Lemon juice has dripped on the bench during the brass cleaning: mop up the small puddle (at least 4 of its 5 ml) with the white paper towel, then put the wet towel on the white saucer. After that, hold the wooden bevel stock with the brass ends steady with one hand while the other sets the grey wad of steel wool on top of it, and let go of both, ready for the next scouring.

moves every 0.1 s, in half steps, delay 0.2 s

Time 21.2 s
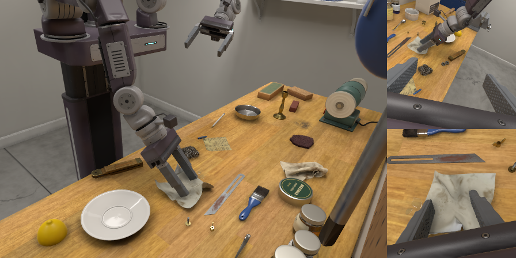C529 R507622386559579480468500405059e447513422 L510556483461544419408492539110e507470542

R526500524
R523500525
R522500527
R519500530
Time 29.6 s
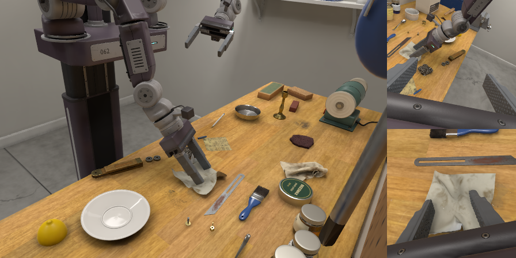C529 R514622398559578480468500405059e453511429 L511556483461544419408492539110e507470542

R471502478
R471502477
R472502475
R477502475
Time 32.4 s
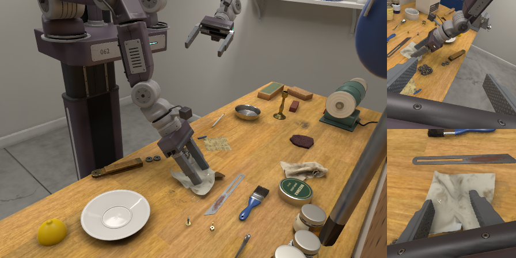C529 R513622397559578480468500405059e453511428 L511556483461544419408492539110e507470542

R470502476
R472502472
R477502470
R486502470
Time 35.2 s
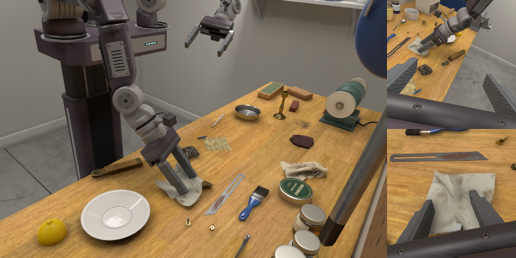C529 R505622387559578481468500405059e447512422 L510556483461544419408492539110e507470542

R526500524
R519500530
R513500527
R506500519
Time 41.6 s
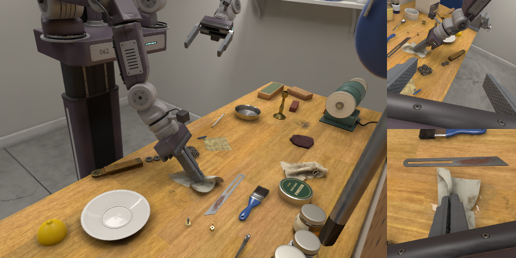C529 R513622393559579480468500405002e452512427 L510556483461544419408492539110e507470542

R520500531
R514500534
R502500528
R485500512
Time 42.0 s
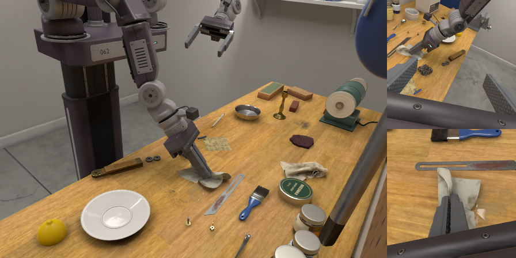C529 R519622399559579480468500405002e456512431 L511556483461544419408492539110e507470542

R474500498
R469502486
R470502480
R469502477
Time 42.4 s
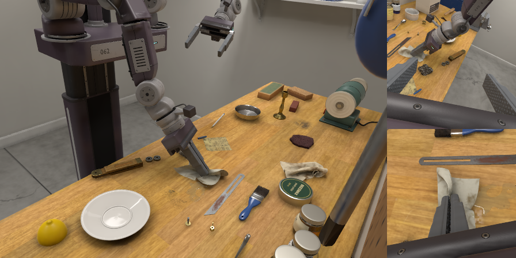C529 R515622400559578480468500405002e454511430 L511556483461544419408492539110e507470542

R470502476
R470502476
R471502477
R472502475
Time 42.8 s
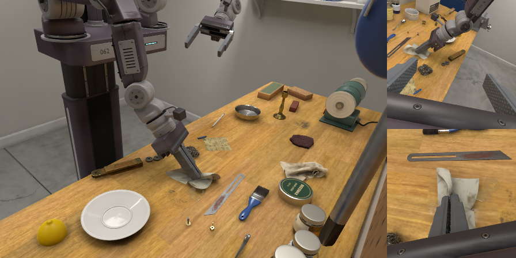C529 R509622395559578480468500405002e451511426 L511556483461544419408492539110e507470542

R479502471
R485502468
R497502470
R513502479
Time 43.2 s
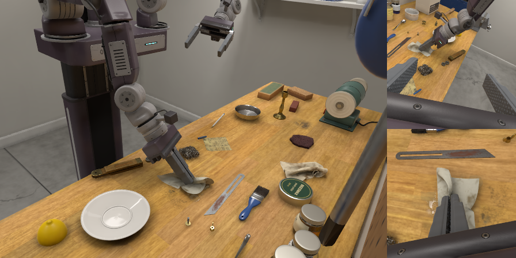C529 R505622389559578481468500405002e447511423 L511556483461544419408492539110e507470542

R524500492
R530500506
R531500518
R528500525
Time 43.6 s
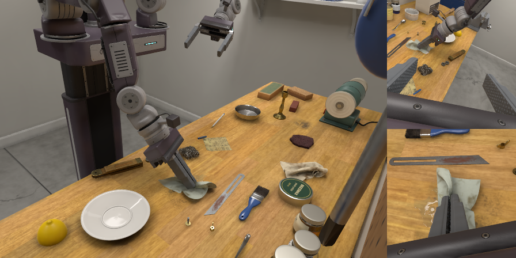C529 R508622387559579481468500405002e447513423 L510556483461544419408492539110e507470542

R527500527
R524500528
R522500531
R520500532
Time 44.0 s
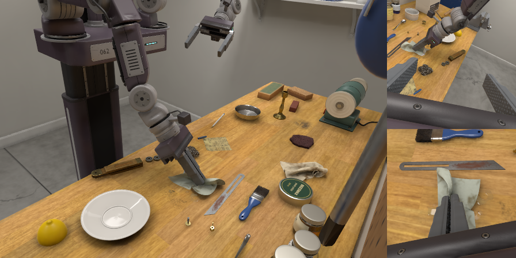C529 R515622392559579480468500405002e452513427 L511556483461544419408492539110e507470542

R518500531
R516500535
R504500531
R491502522
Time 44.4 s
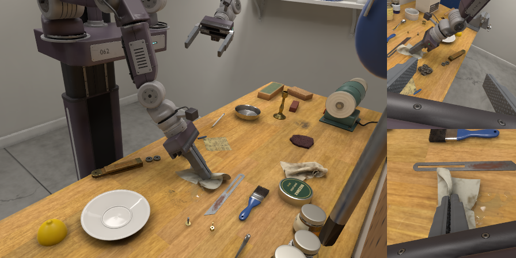C529 R519622398559579480468500405002e455513431 L511556483461544419408492539110e507470542

R479502507
R472500493
R469500482
R469502477
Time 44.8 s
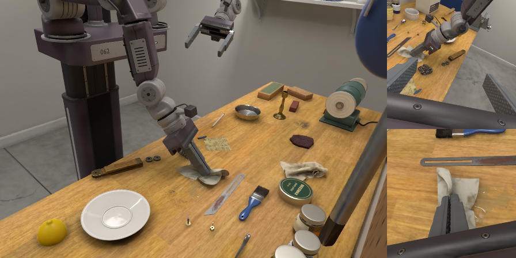C529 R516622400559578480468500405002e455511431 L511556483461544419408492539110e507470542

R470502476
R469502477
R470502476
R472502475
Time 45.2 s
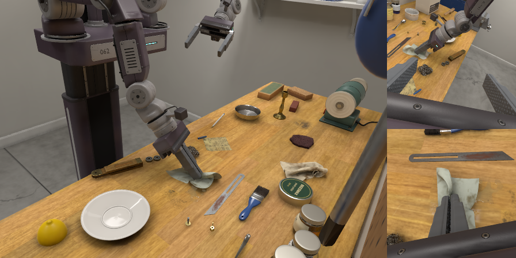C529 R510622396559578480468500405002e451511427 L511556483461544419408492539110e507470542

R476502472
R480502469
R488502471
R495502475
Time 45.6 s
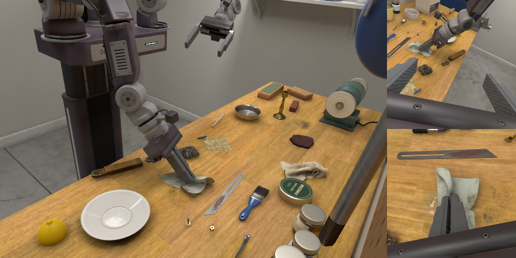C529 R505622390559578481468500405002e447511423 L511556483461544419408492539110e507470542

R500502482
hold
R498502495
hold
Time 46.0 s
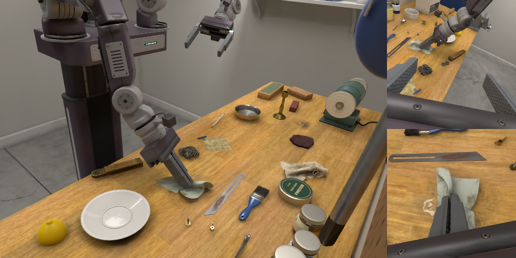C529 R505623387559578481468500405002e446512422 L511556483461544419408492539110e507470542

hold
hold
R497490496
R497476496499502502500
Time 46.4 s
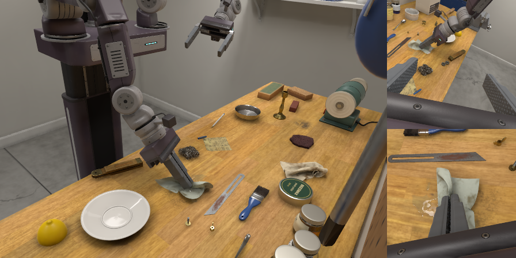C529 R505623387559578481468500405002e446512422 L511556483461544419408492539110e507470542

R496452496499506502500
R493434496502508501500
R486426493502508501500
R477430484501508503500
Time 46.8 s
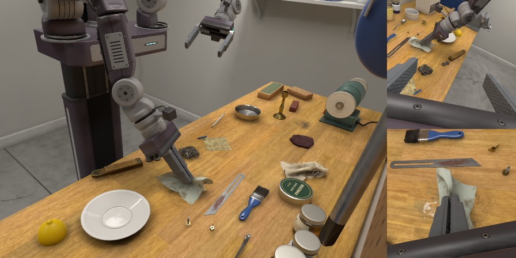C529 R505616385557579479466500406002e446507423 L511556482461544419408491539110e507470542

R456446467501508503500
R437464452501510503500
R422484441503512504500
R416496435503512504500
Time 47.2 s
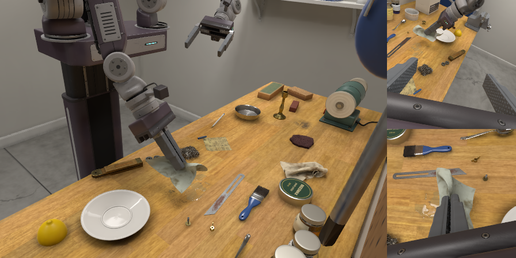C529 R496602379554580476459500409002e439494423 L511556483461544419408492539110e507470542

R413500433501510503500
R414502434500510504500
R422508441500510504500
R434512449501508503500
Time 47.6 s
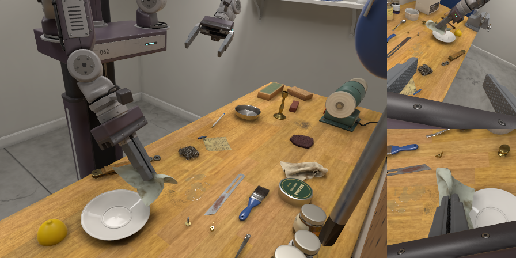C529 R478602365550582473452501412002e428494416 L510556482461544419408492539110e507470542

R453512465499506502500
R471510478499504502500
R487504491
hold
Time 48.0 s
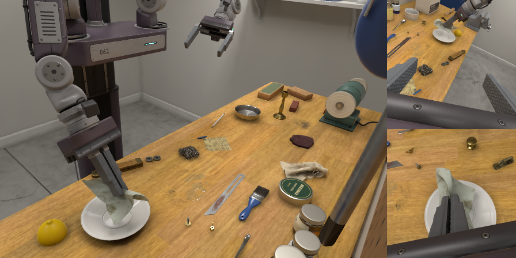C529 R467605356548583471448500415002e422498412 L510556482461544419408492539110e507470542

hold
hold
hold
R509498509
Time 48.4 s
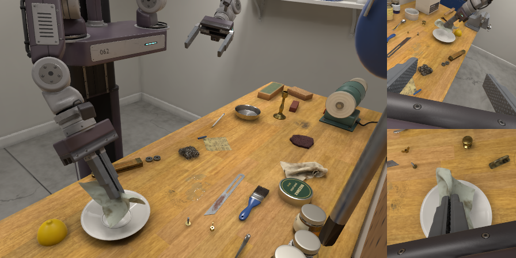C529 R467605356548583471448500415002e422498412 L510556482461544419408492539110e507470542

R522500518498498499500
R544500533499494497500
R563502548499490497500
R578502558499488497500
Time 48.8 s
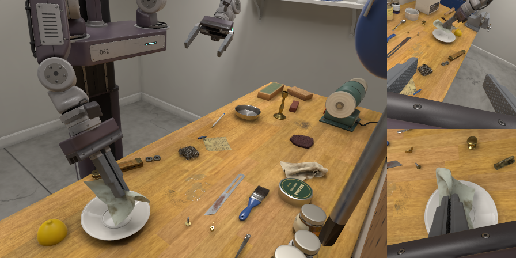C529 R472606359549582471449500414002e425498414 L510556482461544419408492539110e507470542

R586502564497488496500
R590502566497486496500
R590504566498486495500
R588512565498486495500
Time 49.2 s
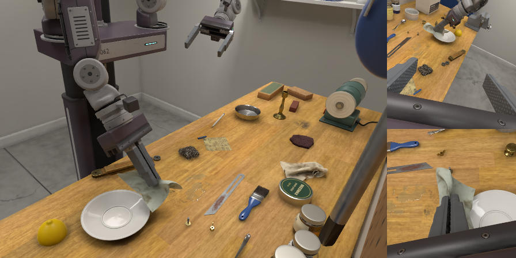C529 R488606370552581474456500410002e433497417 L511556482461544419408492539110e507470542

R581524561500488496500
R563540548500488496500
R540552531499490497500
R519552516
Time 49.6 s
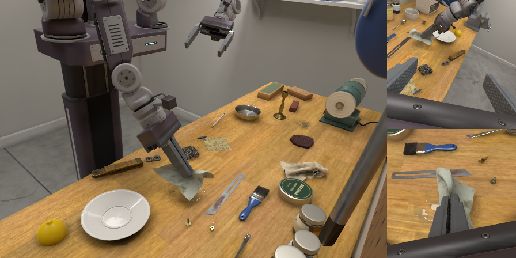C529 R507612384557579479466500406002e446504424 L511556483461544419408492539110e507470542

R504544504
R497530501499500497500
R496516500499500497540
R497506501500500500540
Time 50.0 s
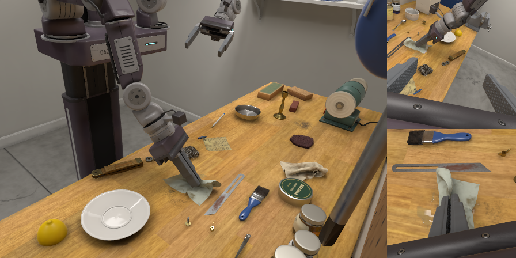C529 R510621386558579480468500405002e448511424 L511556483461544419408492539110e507470542

R497502501500500500540
R497500501500500500540
R497500501500500500524
hold
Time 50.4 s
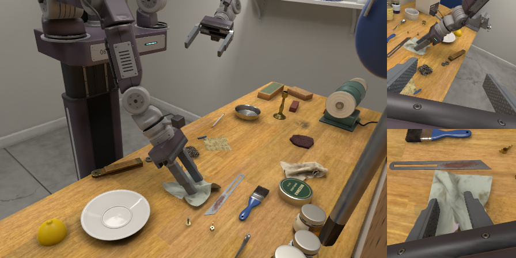C529 R510622386559579480468500405057e448514423 L511556483461544419408492539110e507470542

hold
hold
hold
R502500505
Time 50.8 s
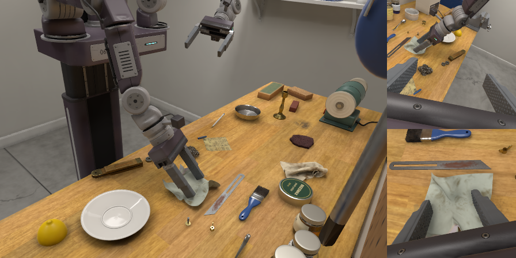C529 R510622386559579480468500405066e448514423 L511556483461544419408492539110e507470542

R504500511
R508500515
R509500518
R508500520
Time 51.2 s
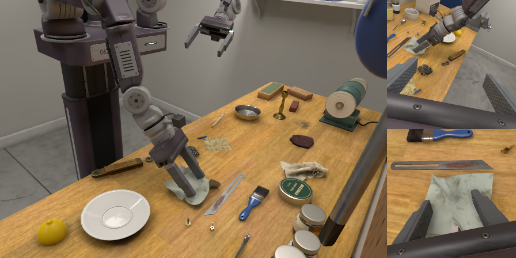C529 R511622387558579480468500405066e449514424 L510556483461544419408492539110e507470542

R508500520
R508500520
R508500520
R508500520
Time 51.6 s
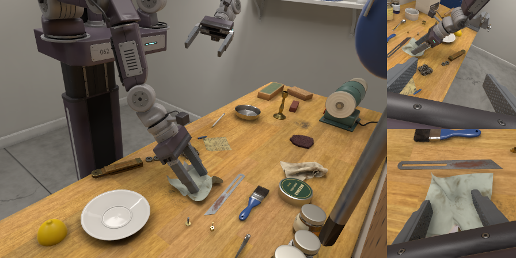C529 R513622391558579480468500405066e451513426 L511556483461544419408492539110e507470542

R508500520
R508500520
R506500519
R506500519
